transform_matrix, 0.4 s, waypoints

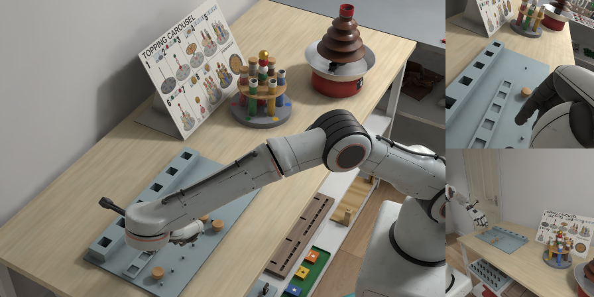R 642 288 113, 28 -8 -96, -19 -98 3, 22, tips 21 36 176, 22 98 179, 9 62 105, -14 57 93, -30 56 84. Base. Camera 114 1178 1290, 29 -70 -66, -92 -39 0
matrix: 0.942 -0.186 0.280 0.642 -0.170 -0.982 -0.083 0.288 0.290 0.031 -0.956 0.113; gripper: 0.022; thumb: 0.021 0.036 0.176; index: 0.022 0.098 0.179; middle: 0.009 0.062 0.105; ring: -0.014 0.057 0.093; little: -0.030 0.056 0.084
base: 0.000 0.000 0.000

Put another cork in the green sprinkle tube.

matrix: 0.929 -0.221 0.296 0.638 -0.207 -0.975 -0.077 0.328 0.305 0.011 -0.952 0.080; thumb: 0.021 0.037 0.176
